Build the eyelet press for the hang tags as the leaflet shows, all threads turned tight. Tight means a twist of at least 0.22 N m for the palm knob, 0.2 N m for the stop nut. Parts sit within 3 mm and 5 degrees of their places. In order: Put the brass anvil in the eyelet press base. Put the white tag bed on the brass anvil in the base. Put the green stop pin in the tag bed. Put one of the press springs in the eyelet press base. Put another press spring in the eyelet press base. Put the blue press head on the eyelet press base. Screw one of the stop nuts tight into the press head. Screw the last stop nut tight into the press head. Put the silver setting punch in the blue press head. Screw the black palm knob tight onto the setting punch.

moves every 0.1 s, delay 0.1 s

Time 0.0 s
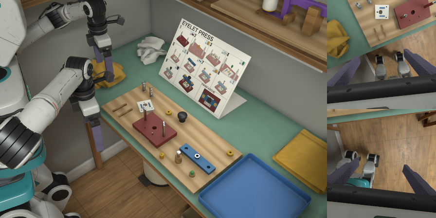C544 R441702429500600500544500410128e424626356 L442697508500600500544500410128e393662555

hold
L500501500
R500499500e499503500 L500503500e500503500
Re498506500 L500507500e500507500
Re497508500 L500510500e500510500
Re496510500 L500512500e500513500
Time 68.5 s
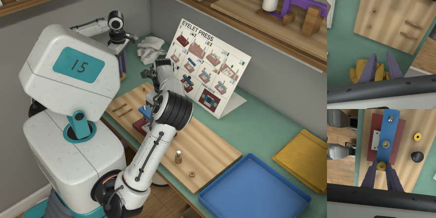C544 R499733470500600500573500568025e505645398 L452731547500600500466500406028e381686536

hold
hold
R500500500500497500500
R500500500500478500500
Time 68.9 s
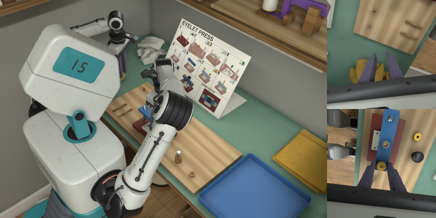C544 R499733470500600500573500568034e505645398 L452731547500600500466500406028e381686536

R500500500500457500500
R500500500500448500500
R500500500500447500500
R500500500500447500500
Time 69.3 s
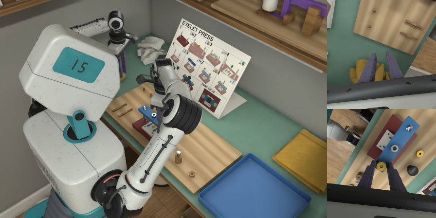C544 R499733470500600500529500596034e511649397 L452731547500600500466500406028e381686536

R500500500500447500500
R500500500500447500500
R500501500501446500500e513513501
R500501500501446500500
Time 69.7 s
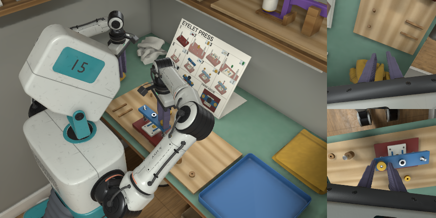C544 R499733470500600500451500587034e519656398 L452731547500600500466500406028e381686536

R500500499500447500500
R500500500500447500500
R500500500500447500500
R500500500500447500500e508512503
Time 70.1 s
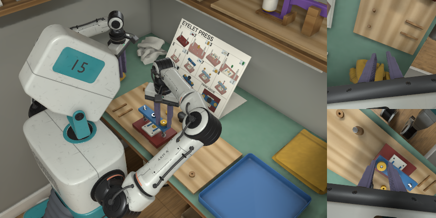C544 R499733470500600500403500525034e525663399 L452731547500600500466500406028e381686536

R500500500500447500500
R500500500500446500500
R500500500500446500500
R500500500500447500500
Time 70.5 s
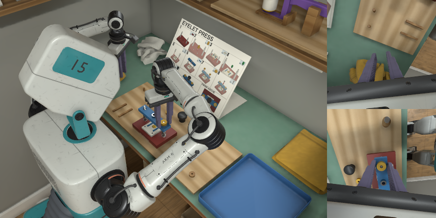C544 R499733470500600500415500447034e529669401 L452731547500600500466500406028e381686536

R500500500500447500500e505511503
R500501500501447500500
R500501500501447500500
R500500500500446500500
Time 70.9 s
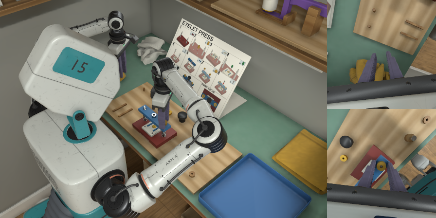C544 R499733470500600501479501402034e531674402 L452731547500600500466500406028e381686536

R500500500500446499500e502509505
R499500500500447499500
R499500500500447500500
R500500500500447500500
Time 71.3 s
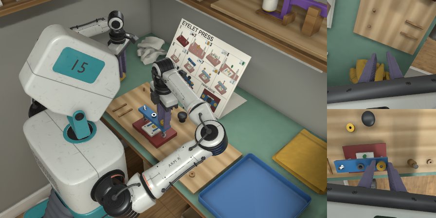C544 R499733470500600501556501417034e533679404 L452731547500600500466500406028e381686536

R500500500500450500500
R500500500500468499500
hold
hold
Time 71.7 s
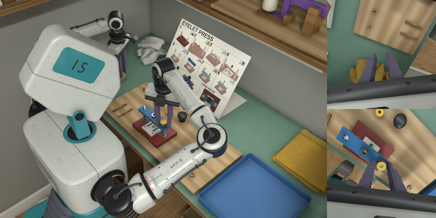C544 R499733470500600500595500469034e534684406 L452731547500600500466500406028e381686536

hold
R500500500500500500466
hold
hold
hold
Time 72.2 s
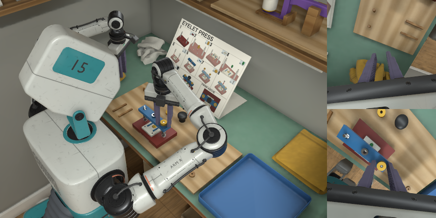C544 R499733470500600500596500471030e534684406 L452731547500600500466500406028e381686536

hold
hold
R500500500500512500500e499494498
R500500500500534500500
R500500500500549501500
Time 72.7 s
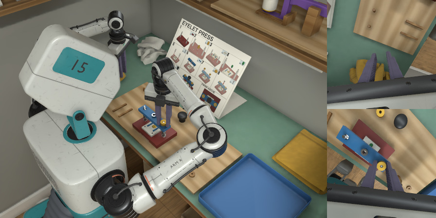C544 R499733470500600500593500464025e534683405 L452731547500600500466500406028e381686536

R500500500500553501500
R500500500500553500500e497488495
R500500500500553500500
R500500500500554501500
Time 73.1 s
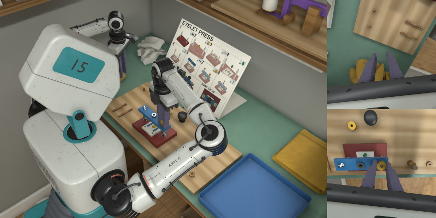C544 R499733470500600500543500410025e533678404 L452731547500600500466500406028e381686536

R500500500500554501500e496488495
R501500499500553500500
R501500499500553500500
R500500499499554500500
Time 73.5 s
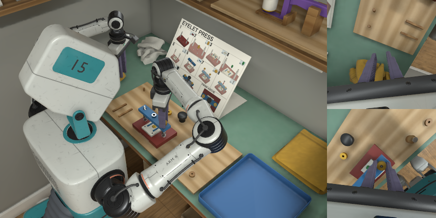C544 R499733470500600501465501406025e531673402 L452731547500600500466500406028e381686536

R500500499499554500500e493486496
R500500499500553501500
R500500499500553501500
R500500499499554501500e490485497
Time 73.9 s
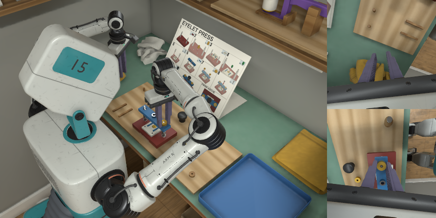C544 R499733470500600501408500461025e528668400 L452731547500600500466500406028e381686536

R500500499499554501500
R500500499499553500500
R500500499499553500500
R500500499500553501500
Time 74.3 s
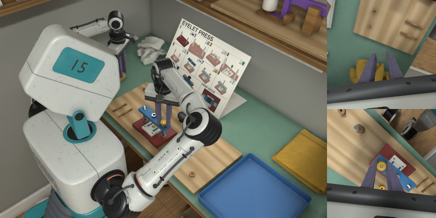C544 R499733470500600501408500539025e524661399 L452731547500600500466500406028e381686536

R500500499500553500500e486484497
R500500499499554500500
R500500499499554500500
R499500499500553500500
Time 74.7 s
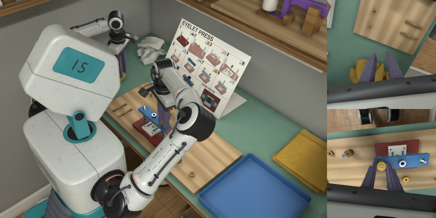C544 R499733470500600501465499594025e518655398 L452731547500600500466500406028e381686536

R499500500500553500500e480484499
R499500500499553501500
R500500500499553501500
R500500500500542500500
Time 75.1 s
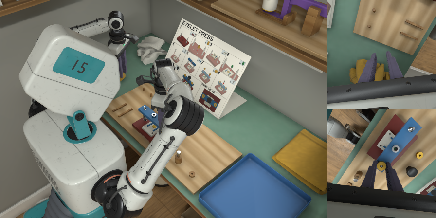C544 R499733470500600501543499590025e511649397 L452731547500600500466500406028e381686536

R500500500500520500500
hold
R500500500500500500500
hold
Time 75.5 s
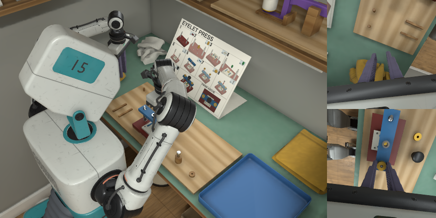C544 R499733470500600501573500568025e507646397 L452731547500600500466500406028e381686536

R500500500500500500510
R500500500500500500509
hold
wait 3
R500500500500488500500
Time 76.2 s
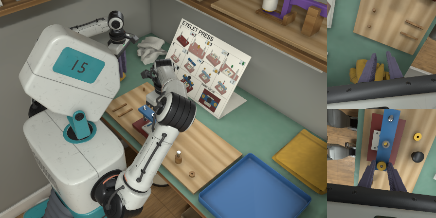C544 R499733470500600501573500568034e507646397 L452731547500600500466500406028e381686536

R500500500500467500500
R500500500500452500500
R500500500500447500500e518512501
R500500500500446500500
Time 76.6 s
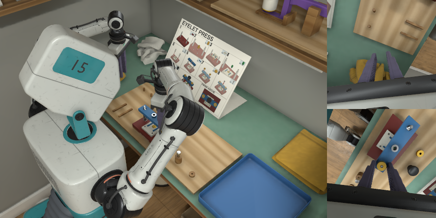C544 R499733470500600500529500596034e512650397 L452731547500600500466500406028e381686536

R500500500500447500500
R500501500501447500500
R500500500501447500500
R500500500500447499500
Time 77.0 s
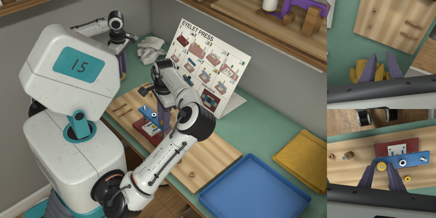C544 R499733470500600500451499587034e519656398 L452731547500600500466500406028e381686536

R500500500500446499500e510513503
R500500500500446500500
R500500500500447500500
R500501500500447500500
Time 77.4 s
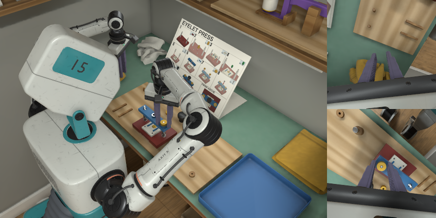C544 R499733470500600500403500525034e525662399 L452731547500600500466500406028e381686536

R500501500500447500500e508513503
R500500500500447500500
R500500500500446500500
R500500500500446500500
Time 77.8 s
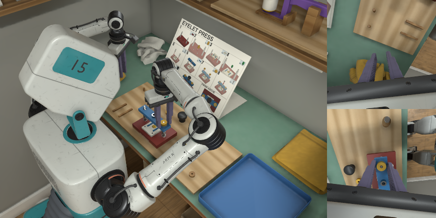C544 R499733470500600500415500448034e528668401 L452731547500600500466500406028e381686536

R500500500500447500500e505511503
R500500500500447500500
R500500500500447500500
R500500500500447500500
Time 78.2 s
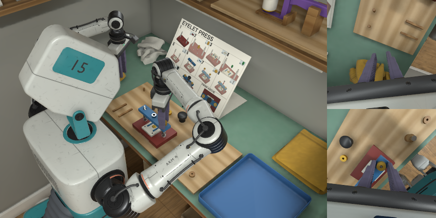C544 R499733470500600500479500402034e531674402 L452731547500600500466500406028e381686536

R500500500500446500500e503510504
R499501500500446500500
R500501500500447500500
R500500500500447500500
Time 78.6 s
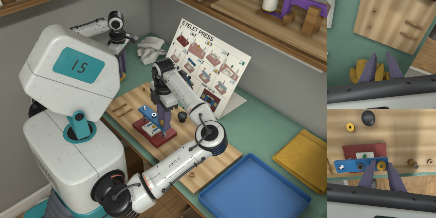C544 R499733470499600500556501417034e533679404 L452731547500600500466500406028e381686536

R500500500501447500500e502508503
R500500500501458499500
R500500500500480499500
hold
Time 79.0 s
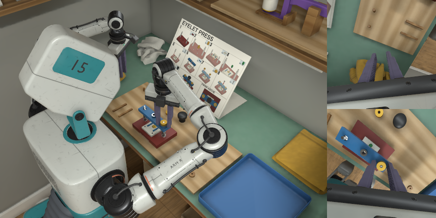C544 R499733470500600501595500470034e534683405 L452731547500600500466500406028e381686536

R500500500500500500500
hold
hold
R500500500500500500466
hold
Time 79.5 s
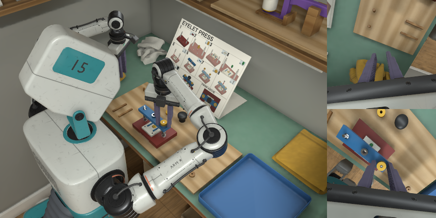C544 R499733470500600501596500471034e534683405 L452731547500600500466500406028e381686536

hold
hold
hold
hold
R500500500500512500500
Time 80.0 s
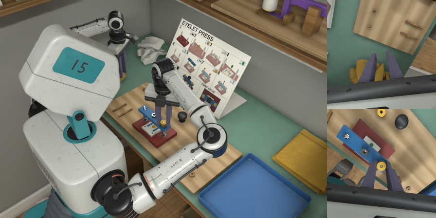C544 R499733470500600501596500471025e534683405 L452731547500600500466500406028e381686536

R500500500499534500500
R500500500499548500500
R500500500500553500500
R500500500500554500500e497487495
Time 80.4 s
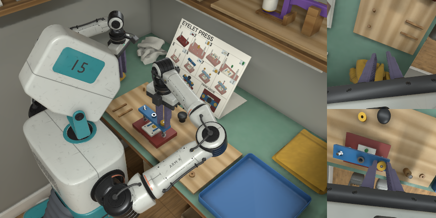C544 R499733470500600500568500427025e533681405 L452731547500600500466500406028e381686536

R500500500500553500500
R500500500500553500500
R500500500500554501500
R500500499500554501500e495487495
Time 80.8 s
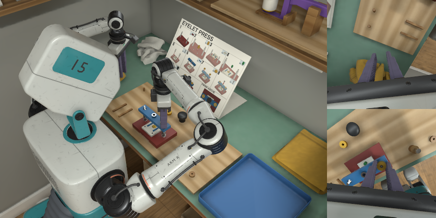C544 R499733470500600500494500400025e532676403 L452731547500600500466500406028e381686536

R500500499500553500500
R500500499499553500500
R500500499499554501500
R500500499500554500500e493485496
